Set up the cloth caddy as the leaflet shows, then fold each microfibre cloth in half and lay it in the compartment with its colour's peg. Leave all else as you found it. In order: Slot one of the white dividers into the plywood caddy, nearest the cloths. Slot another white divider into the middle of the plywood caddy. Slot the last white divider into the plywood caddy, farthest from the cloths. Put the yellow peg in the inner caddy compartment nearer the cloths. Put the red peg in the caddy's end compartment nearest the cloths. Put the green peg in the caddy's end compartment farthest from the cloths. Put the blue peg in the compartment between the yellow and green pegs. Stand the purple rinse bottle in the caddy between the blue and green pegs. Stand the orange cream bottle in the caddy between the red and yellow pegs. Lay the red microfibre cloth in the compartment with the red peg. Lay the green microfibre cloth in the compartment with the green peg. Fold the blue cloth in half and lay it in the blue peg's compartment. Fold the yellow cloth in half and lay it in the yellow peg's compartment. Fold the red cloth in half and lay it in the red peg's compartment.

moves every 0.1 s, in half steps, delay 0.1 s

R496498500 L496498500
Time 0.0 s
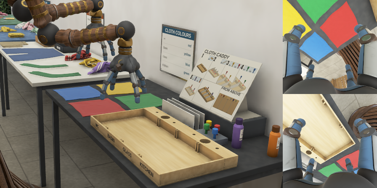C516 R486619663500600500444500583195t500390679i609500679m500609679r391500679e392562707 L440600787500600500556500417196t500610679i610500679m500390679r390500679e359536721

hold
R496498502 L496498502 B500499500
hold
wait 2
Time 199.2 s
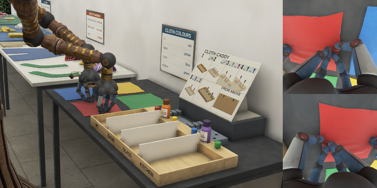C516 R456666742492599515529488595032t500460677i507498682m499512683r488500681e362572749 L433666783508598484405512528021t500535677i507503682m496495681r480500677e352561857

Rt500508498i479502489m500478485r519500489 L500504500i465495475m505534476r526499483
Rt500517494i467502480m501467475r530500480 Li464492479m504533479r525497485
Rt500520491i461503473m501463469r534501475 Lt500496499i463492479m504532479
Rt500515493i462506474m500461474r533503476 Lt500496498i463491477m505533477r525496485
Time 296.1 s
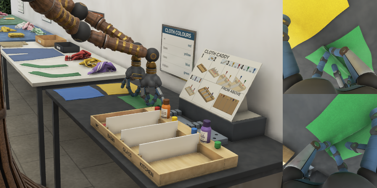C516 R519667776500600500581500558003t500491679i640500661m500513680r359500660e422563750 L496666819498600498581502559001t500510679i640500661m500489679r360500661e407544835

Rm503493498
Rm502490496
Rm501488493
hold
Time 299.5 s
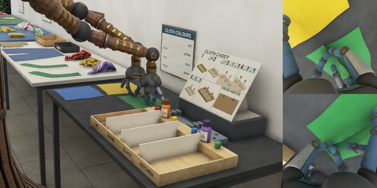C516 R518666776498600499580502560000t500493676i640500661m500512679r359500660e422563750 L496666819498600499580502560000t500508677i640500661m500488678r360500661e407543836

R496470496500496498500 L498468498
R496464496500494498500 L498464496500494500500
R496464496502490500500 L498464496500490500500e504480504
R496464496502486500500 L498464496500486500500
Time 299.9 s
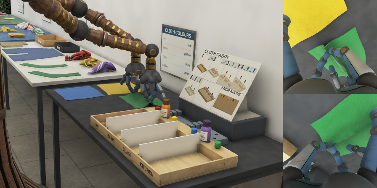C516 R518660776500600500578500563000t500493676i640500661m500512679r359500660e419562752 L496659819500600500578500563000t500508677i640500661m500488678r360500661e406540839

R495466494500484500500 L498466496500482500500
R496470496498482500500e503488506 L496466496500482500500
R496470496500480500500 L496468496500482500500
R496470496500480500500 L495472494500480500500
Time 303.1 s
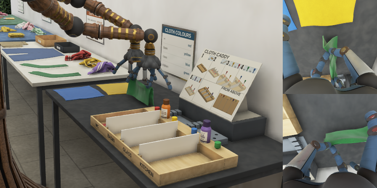C516 R516640775500600500544500590000t500493676i631500667m500512679r370500667e412558757 L494640817500600500543500590000t500508677i640500661m500488678r360500661e403526847

Ri487500506r513500506
Ri487500506r513500506
Ri487500505r513500505
Ri487500505r513500505
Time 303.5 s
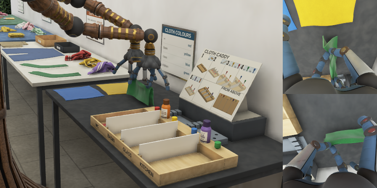C516 R516640775500600500543500590000t500493676i616500675m500512679r384500675e412558757 L494640817500600500543500590000t500508677i640500661m500488678r360500661e403526847

Ri487500504r513500504
Ri486500504r514500504
Ri486500503r514500503 Li498500501r502500501
Ri486500503r514500503 Li487500509r513500509
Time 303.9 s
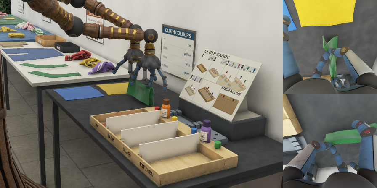C516 R516640775500600500543500590000t500493676i603500679m500512679r397500679e412558757 L494640817500600500543500590000t500508677i640500661m500488678r360500661e403526847

Ri486500502r514500502 Li484500510r516500510
Ri486500502r514500502 Li484500510r516500510
Ri486500501r514500501 Li483500508r517500509
Ri487500501r512500501 Li483500508r517500508
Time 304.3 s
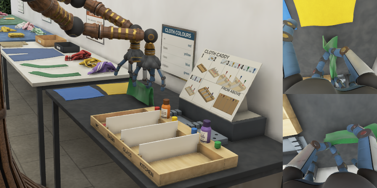C516 R516640775500600500543500590000t500493676i586500683m500512679r414500683e412558757 L494640817500600500543500590000t500508677i628500669m500488678r372500669e403526847

Ri489500501r511500501 Li483500507r517500507
Rt500509495i490500501r510500501 Li482500506r518500506
Rt500508495i490500501m500488493r509500501 Li482500505r518500505
Ri490500501r509500501 Li482500504r518500504
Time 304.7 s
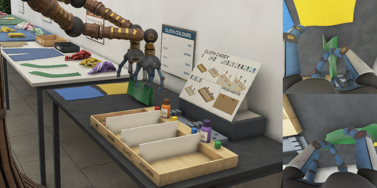C516 R516640775500600500543500590000t500492677i570500684m500512678r430500684e412558757 L494640817500600500543500590000t500508677i606500678m500488678r394500679e403526847

Rt500507496i490500500r509500500 Li482500503r518500503
Ri490500500r510500500 Li482500502r518500502
Ri490500500r510500500 Li483500502r518500502
Ri491500500r509500500 Li485500502r515500501
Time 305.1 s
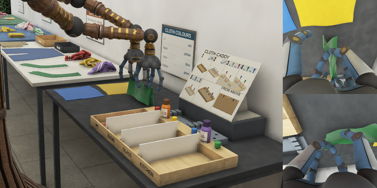C516 R516640775500600500543500590000t500492677i559500685m500512679r440500685e412558757 L494640817500600500543500590000t500508677i584500683m500488678r416500683e403526847

Ri491500500r509500500 Li487500501r514500501
R498494496i490500499r509500499 L498494496i487500501r513500501
R494488497i490500499r509500499 L498490496t500489493i487500501r512500501
R487480495498504500500i490500499r509500499 L494480499500504498500i488500501r512500500
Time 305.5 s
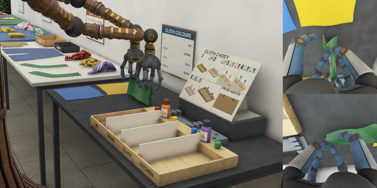C516 R516640775500600500544500590000t500492677i548500685m500512679r451500685e412558757 L494640817500600500543500590000t500509678i567500684m500490676r433500684e403526847

R479470492498508500500i490500499r509500499e491486511 L492470499500508500500t500489493i487500500r513500500
R473460491500510500500i490500498r509500499e483482514 L490460499500510500500t500489494i487500499r513500500
R471454489500512500500t500507495i490500498r509500499e479484514 L488454497500512500500i487500499r512500499
R467452489500514500500t500508495i490500497r509500498e479484514 L486452497500514500500i487500499r512500499
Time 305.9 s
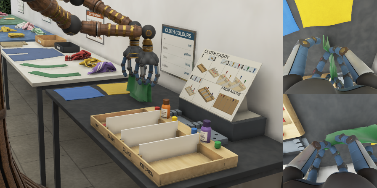C516 R512634774500600500548500588000t500493677i536500683m500512679r461500683e407556760 L493634817500600500548500588000t500509678i552500685m500490676r448500685e401522849

R465454489500514502500t500509494i490500497m500488493r509500498 L485454495500514500500t500490494i488500499r513500498
R461458488498516502500t500510494i490500497r510500497 L486458497500516500500i487500498r512500498
R452466487498518502500t500509494i492500498m500488493r509500498 L482464496500518502500t500490493i487500497r512500498e497480506
R446472487500518500500r509500498 L477472494500518502500t500489492i487500497r512500498e491480509
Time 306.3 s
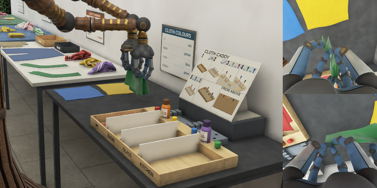C516 R504624772500600500558500582000t500494676i525500680m500513679r471500681e399553763 L490624817501600500558499582000t500508678i538500684m500489678r462500683e398516853

R444476485500518500500r506500498 L475476494500520500500i487500497r512500497e487484511
R443480488498520500500 L473480493500520500500i489500497r511500497
R441482488498520502500 L473480491500520502500
R441482488498520502500e455488508 L473482491500520502500
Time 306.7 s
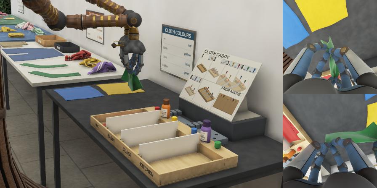C516 R491618770501600500569499572000t500495676i520500679m500514679r479500679e386552765 L485619817501600500570499572000t500508677i525500681m500488678r475500680e395511856

R441482490500520502500 L475482490500520500500r503500499
R441482490500520502500 L475482490500520500500
R441482490498520500500 L473480491500520500500
R441482490498520500500 L473482489500520500500
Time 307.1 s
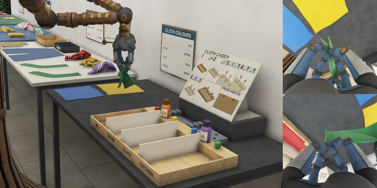C516 R478614768500600501580500560000t500495676i520500679m500514679r479500679e374550766 L479615815501600500580499560000t500508677i521500680m500488678r479500679e391508859

R441482492500520502500 L475482488500520502500e491486507
R441482492500520502500 L475482486500520502500e492484505
R441482492498520500500 L474482484500520500500e489486507
R441484494498520500500e451486497 L474482484500520500500
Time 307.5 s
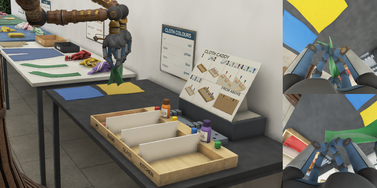C516 R467611767500600500587500549000t500495676i520500679m500514679r479500679e360548765 L474611814500600500588500548000t500508677i521500680m500488678r479500679e388504862

R441482494500522502500 L473480487500520500500
R441480496500522502500 L473482487500520502500
R441482496498520500500 L472484483500520502500
R441482496498520500500 L474480482500520500500
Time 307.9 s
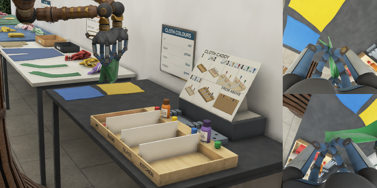C516 R452607766500600500595500531000t500495676i520500679m501514679r479500679e347544763 L467607811500600500595500532000t500508677i521500680m500488678r479500679e385501863

R441482496500520502500 L474480482500520500500
R445482497500518502500e457476490 L474482482500520500500
R453486497500516500500 L476486484500518500500
R466490497500512500500 L483490488500512502500
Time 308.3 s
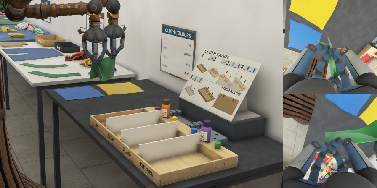C516 R439603765500600500599500517000t500495676i520500679m501514679r479500679e335541759 L462603807501600500599499517000t500508677i521500680m500488678r479500679e382498865

R478492498500508502500 L489492491500506502500
R490496497 L495494494500504500500
R496498496 L498498496
hold
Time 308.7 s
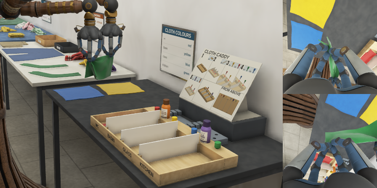C516 R434601766500600500599500510000t500495676i520500679m501514679r479500679e330539757 L459602806500600500599500510000t500508677i521500680m500488678r479500679e381497866

hold
hold
hold
hold
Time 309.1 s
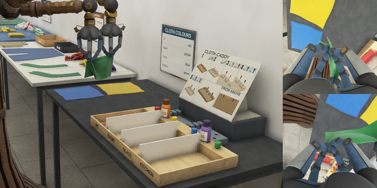C516 R433601766500600500599500510000t500495676i520500679m501514679r479500679e330539757 L459602806501600500600499510000t500508677i521500680m500488678r479500679e381498866

R500500498
hold
hold
hold
hold
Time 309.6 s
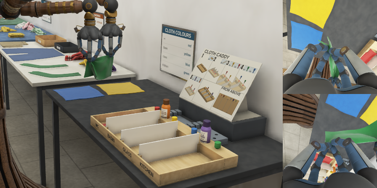C516 R433602766499600500599501510000t500495676i520500679m501514679r479500679e330539757 L459602806500600500600500510000t500508677i521500680m500488678r479500679e381498866

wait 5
B501495497
B503487492
B505478487
B506470481
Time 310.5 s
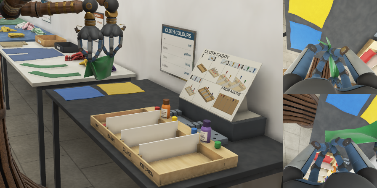C516 R434601764500600500600500510000t500495676i520500679m501513679r479500679e332539756 L460602804501600500600499509000t500508677i521500680m500488678r479500679e384498863

B508462476
B509455473
B510449469
B511444466
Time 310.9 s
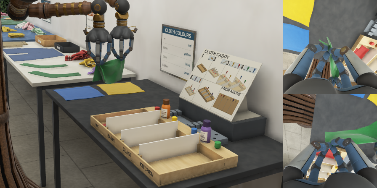C516 R450602742500600500600500502000t500495676i520500679m501513679r479500679e346539743 L479602780500600500600500502000t500508677i521500680m500488678r479500679e406498846

B512441463
B512437461
B512435459
B512433458
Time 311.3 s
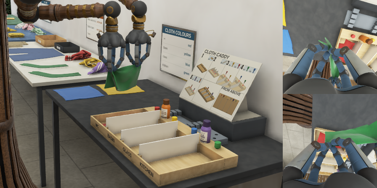C516 R467602713500600500600500492000t500495676i520500679m501513679r479500679e366539720 L499602747501600500600499492000t500508677i521500680m500488678r479500679e438498816

B512433458
B512434460
B512437461
B511441463
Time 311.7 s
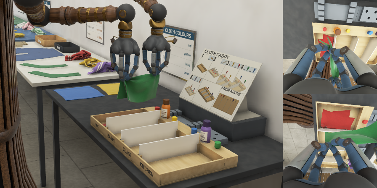C516 R487602665499600500598501478000t500495676i520500679m501513679r479500679e386539691 L523602695500600500597500478000t500508677i521500680m500488678r479500679e469497777

B511445465
B510450469
B509457473
B507464477
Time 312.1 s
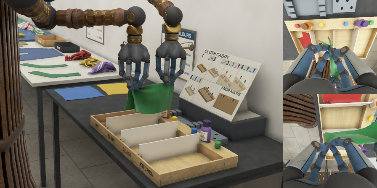C516 R497602629499600500595501468000t500495676i520500679m501513679r479500679e399539665 L537602655500600500594500467000t500508677i521500680m500488678r479501679e491497742

B506471482
B505479487
B503487492
hold
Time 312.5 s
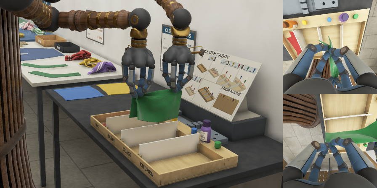C516 R500601609500600501593501462000t500495676i520500679m501513679r479500679e405539651 L542602632500600500592500462000t500508677i521500680m500488678r479501679e501497722

hold
B500500500
hold
hold
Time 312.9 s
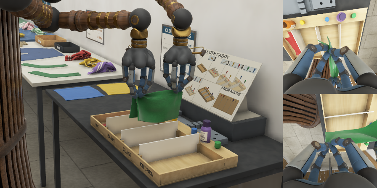C516 R500601608500600500592500462000t500495676i520500679m501513679r479500679e405539649 L542602631501600500592499461000t500508677i521500680m500488678r479501679e502497720

hold
hold
hold
hold
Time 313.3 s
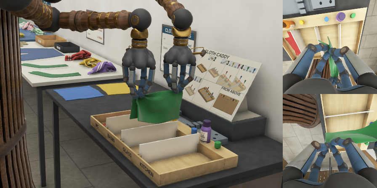C516 R501602607500600500592501462000t500495676i520500679m501513679r479500679e406539649 L542602630500600500592500461000t500508677i521500680m500488678r479501679e502498720

hold
hold
hold
hold
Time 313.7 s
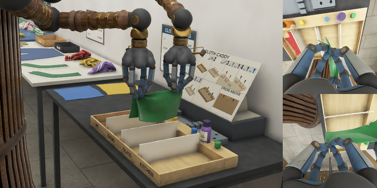C516 R501601607500600500592500462000t500495676i520500679m501513679r479500679e406539649 L542602630501600500592499461000t500508677i521500680m500488678r479501679e502498720

hold
hold
hold
hold
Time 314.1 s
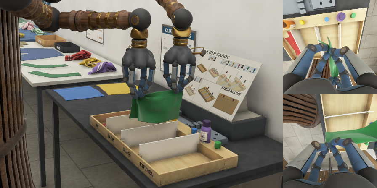C516 R501602607500600500592501462000t500495676i520500679m501513679r479500679e406539649 L542602630500600500592500461000t500508677i521500680m500488678r479501679e502498720

hold
hold
hold
hold
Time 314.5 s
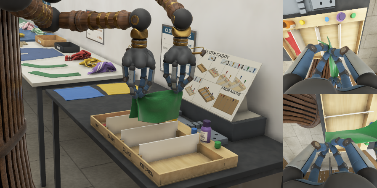C516 R501602607500600500592500462000t500495676i520500679m501513679r479500679e406539649 L542602630500600500592499461000t500508677i521500680m500488678r479501679e502498720

hold
hold
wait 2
R498504498 L498502498
R500510498 L500506498
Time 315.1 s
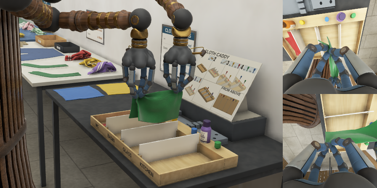C516 R501602607500600500592500462000t500495676i520500679m501513679r479500679e406539649 L542602630500600500592500461000t500508677i521500680m500488678r479501679e502498720

R502518500500502498500 L502514500
R504524502 L504524502
R506530501 L506532501
R508534503500500500500 L508534501
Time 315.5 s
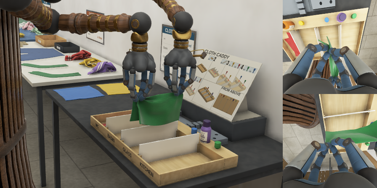C516 R501605607500600500592500461000t500495676i520500679m501513679r479500679e405541649 L543605631500600500592500461000t500508677i521500680m500488678r479501679e503500720

R508536503 L508534501
R506534501 L506536501500502500500e504522496
R504536500 L506536499e505520493
R504536498e506512497 L506534497e505524491
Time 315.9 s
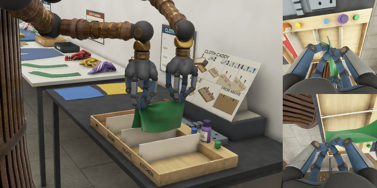C516 R504614609500600500592500461000t500495676i520500679m501513679r479500679e407545647 L545614632500600500592500461000t500508677i521500680m500488678r479501679e503506719

R504536498e509516493 L504536498e503528492
R504536498e509518491 L504536496e503526492
R503538494e511518493 L503536494e505528489
R503536492 L503536492e503528492
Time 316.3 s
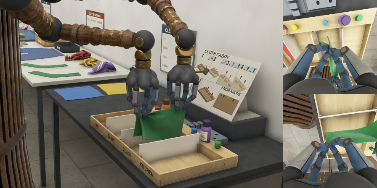C516 R505622608500600500592500461000t500495676i520500679m501513679r479500679e408549646 L547622631500600500592500460000t500508677i521500680m500488678r479501679e505511717

R507534485 L505534487498500498500e505528487
R508530481498500498500 L508530481
R510526475 L512526475498500498500
R513520471498500496500 L513520473498500496500
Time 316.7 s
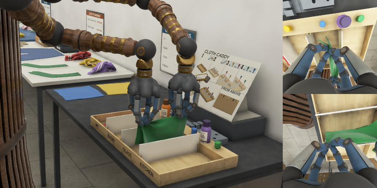C516 R507630606500600499592499461000t500495676i520500679m501513679r479500679e410553644 L549630629500600499592499460000t500508677i521500680m500488678r479501679e506516714

R515516468496500496500 L513514469496500496500
R515514468496500498500 L515512468496500496500
R515514468496500496500 L515512468496500496500
R515514468496500496500 L515514466496500496500
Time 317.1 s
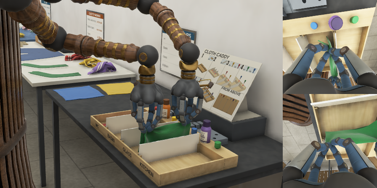C516 R511635599502600496592497461000t500495676i520500679m501513679r479500679e413557642 L552635622502600496592497460000t500508677i521500680m500488678r479501679e507521709

R513516469494500497500 L513516469494500497500e506518479
R513518469493500495500 L515518470493500495500
R513520471493500495500 L513520471493500495500
R513520471493500495500 L511520471491500495500
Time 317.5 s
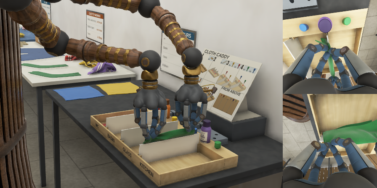C516 R515639593504600492592493461000t500495676i520500679m501513679r479500679e415561639 L556639615504600492592493461000t500508677i521500680m500488678r479501679e509525704

R511522471491500495500 L511520473491500495500
R511522473491500495500 L511522473491500495500
R511522473491500495500 L511522473491500493500
R511522471491500493500 L511522473489500493500
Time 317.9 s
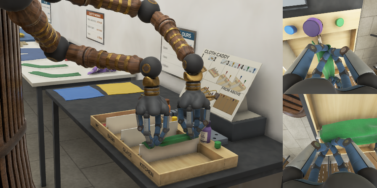C516 R518644586508599486592487462000t500495675i520500679m501514679r479500679e416567636 L559644609507599486591488461000t500508677i521500680m500488678r479501679e509531702

R511522473491500493500 L511522473489500493500
R512522475489500495500 L511520473491500493500
R510520477491500495500 L510520475491500495500
R510516477493500495500 L510516479491500495500e499518490
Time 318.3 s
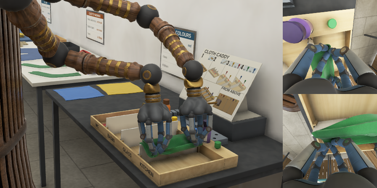C516 R521649580511597478591481463000t500495675i520500679m501514679r479500679e415572632 L563649603512597479591481462000t500508677i521500680m500488678r479501679e508537700

R507512485496500496500 L505512485
R503506490 L503506492498498498500
R499502494498500498500 L499500494498498498500
hold
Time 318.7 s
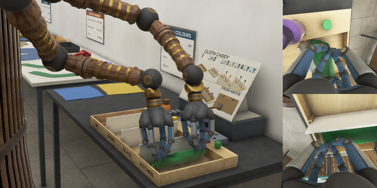C516 R523652577514596475590477464000t500495675i520500679m501514679r479500679e415575630 L565652600514596475590477464000t500508677i521500680m500488678r479501679e508539699

hold
hold
hold
L500500498500502500500
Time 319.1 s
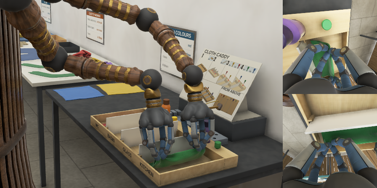C516 R523652577514596474590477464000t500495675i520500679m501514679r479500679e415575630 L565652600514596474590477464000t500508677i521500680m500488678r479501679e507540699

R500500496 L500502496
R501502492 L499504494
R501504490 L501504492498500500500
R501506492498500498500 L501504490498500498500
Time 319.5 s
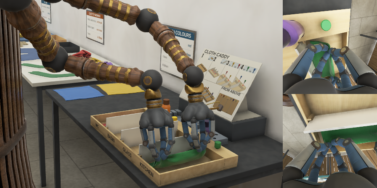C516 R524653576514596474590477464000t500495675i520500679m501514679r479500679e415576630 L565653599514595474590477463000t500508677i521500680m500488678r479501679e507540698

R501506492 L501506490
R501506492498500498500 L501506490498500498500
R503506490 L501504492
R501506490 L501504492498500498500
